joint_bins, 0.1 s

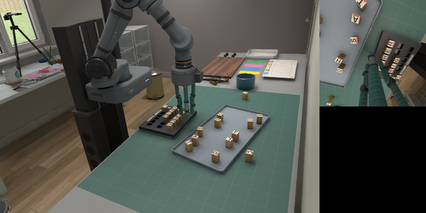R joints 65 -89 26 119 -10 41 46, 415 -12 73, -1 0 -100, -54 -84 0, 37. Torso joints 737. Base. Camera 791 -808 546, -48 76 -44, 87 48 -11

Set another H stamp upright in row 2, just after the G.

116 143 136 111 125 139 94 73 128 128 128 128
